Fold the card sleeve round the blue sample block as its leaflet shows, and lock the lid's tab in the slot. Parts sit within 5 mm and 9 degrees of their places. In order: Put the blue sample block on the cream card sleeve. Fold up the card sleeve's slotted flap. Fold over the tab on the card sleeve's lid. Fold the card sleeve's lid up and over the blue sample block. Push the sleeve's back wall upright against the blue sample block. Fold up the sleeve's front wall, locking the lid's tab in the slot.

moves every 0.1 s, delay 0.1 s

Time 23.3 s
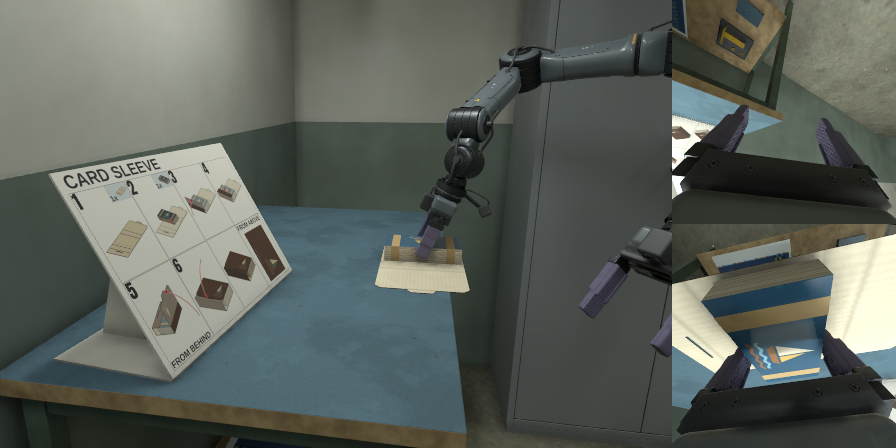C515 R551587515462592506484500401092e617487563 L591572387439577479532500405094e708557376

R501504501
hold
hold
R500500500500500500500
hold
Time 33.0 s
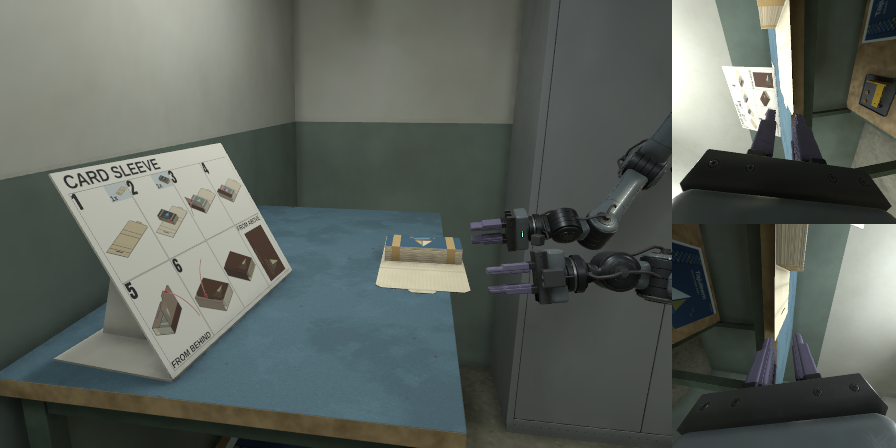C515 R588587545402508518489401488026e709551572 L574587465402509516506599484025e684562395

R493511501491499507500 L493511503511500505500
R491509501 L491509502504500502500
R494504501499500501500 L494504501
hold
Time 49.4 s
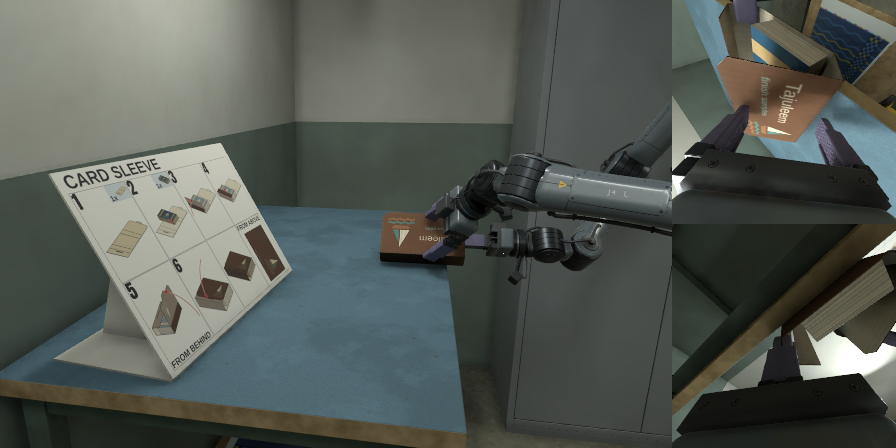C515 R573587532402500518484460410000e688550563 L553576506458566562487564424094e639540411

R499499495526500496500 L503502517492500502500
R499499495519499496500 L503504510488500502500
R499499496512499498500 L502504506487500502500
R499500498506499499500 L501504505488500502500
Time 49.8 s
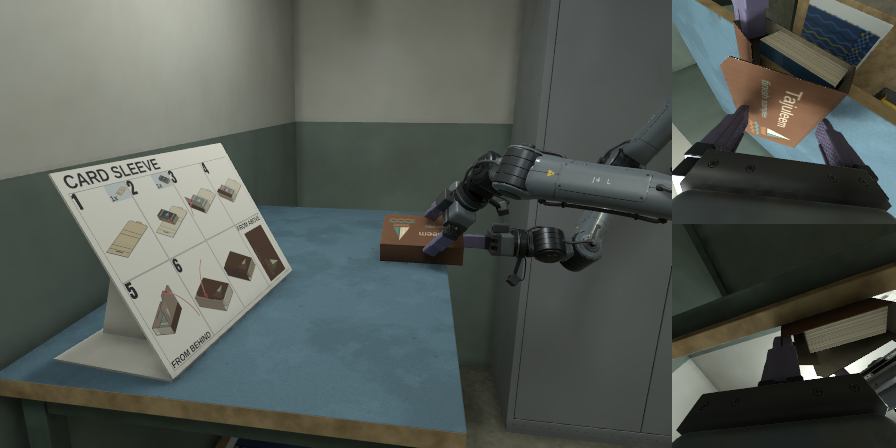C515 R573587531402500518482490402000e686549563 L554577511455573551485550415094e637537417

R499500498 L501503503489500502500
L500502501
hold
L500500499
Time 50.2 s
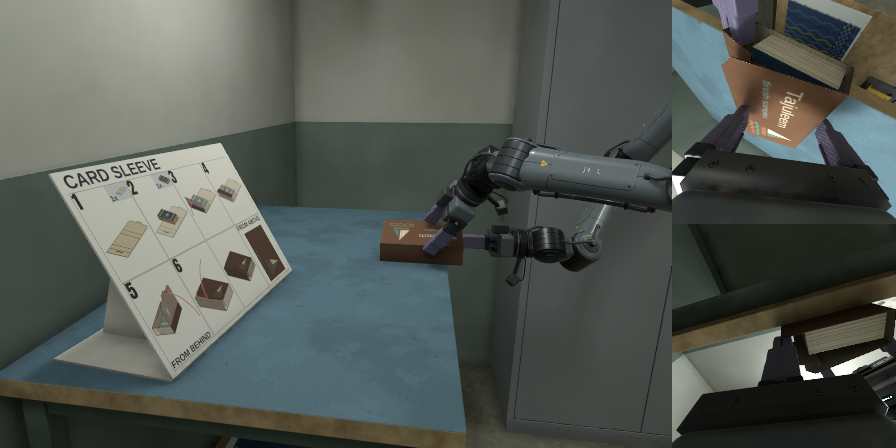C515 R573587531402500518483492402000e686549563 L554578512454577544484541410094e635535420

L500500500500500500500
L500500500
hold
hold
L500500501499500500500
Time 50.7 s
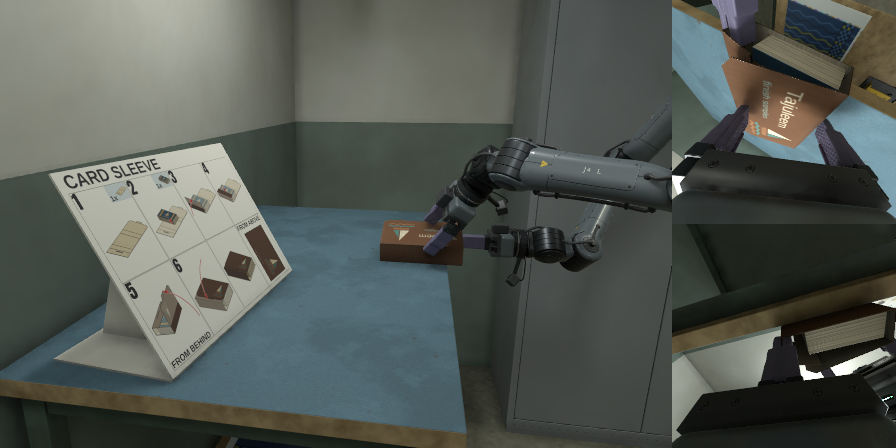C515 R573587531402500517483492402000e686549563 L554578512454577543484541410094e635535420

L500501502497500500500
L500501503496500501500
L500502502495500501500
L500502501496500501500
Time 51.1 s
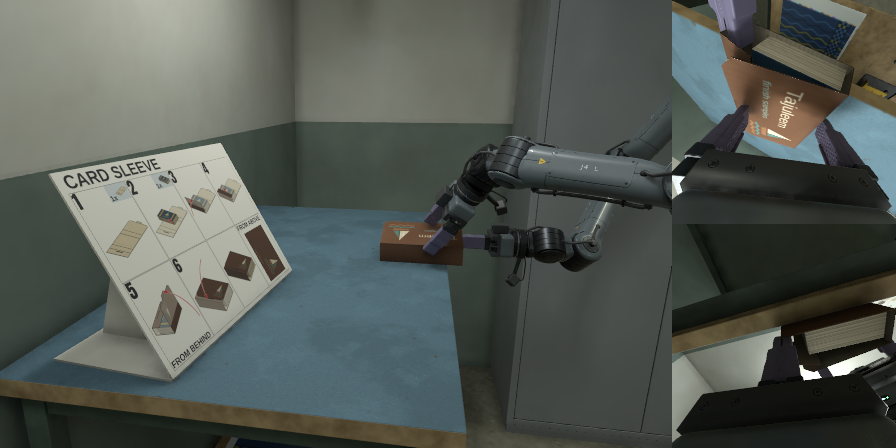C515 R573587531402500517483491402001e686549563 L554579512453579539484535408094e634534422

L500501501496500501500
R500499499502500500500 L500501501496500500500
R500499499503500499500 L500502501497500500500
R499499499504500499500 L500502501498500501500
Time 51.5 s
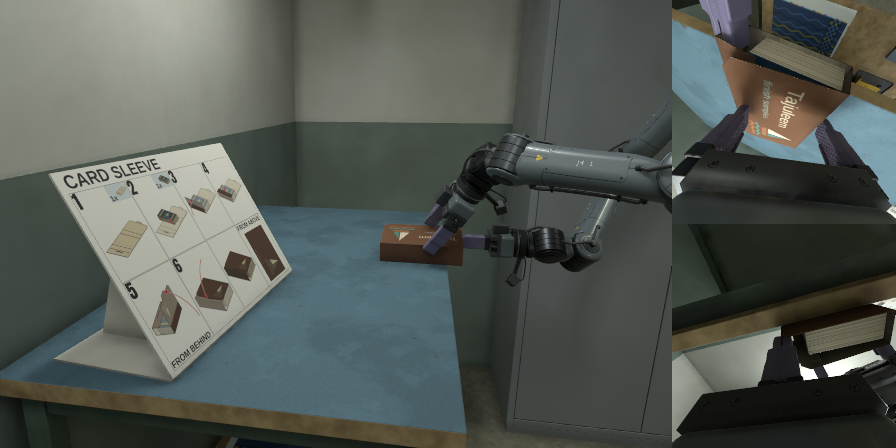C515 R573586530402500518482494402000e686549563 L554579513452581534483530406094e634532424

R499500499505499499500 L501502501498500501500
R500500498506499499500 L501501500498500500500
R499499498507500499500 L500501500498500500500
R499499498507500499500
